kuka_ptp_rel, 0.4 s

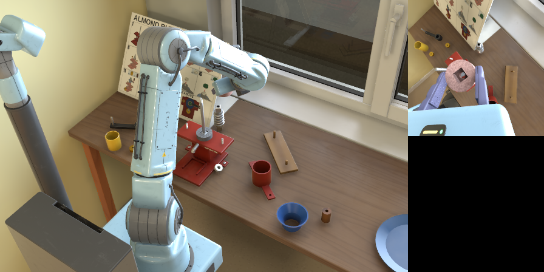R joints -27 29 -36 111 62 65 43, 585 119 289, 35 61 -71, 87 -50 0, 52. Torso joints 498. Camera -475 -620 1295, 56 46 -68, 58 -81 -7

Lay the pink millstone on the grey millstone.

PTP_REL {A1 -7.46, A2 -3.46, A3 0.09, A4 6.78, A5 5.08, A6 -5.48, A7 -1.18}
GRIP(42.9)
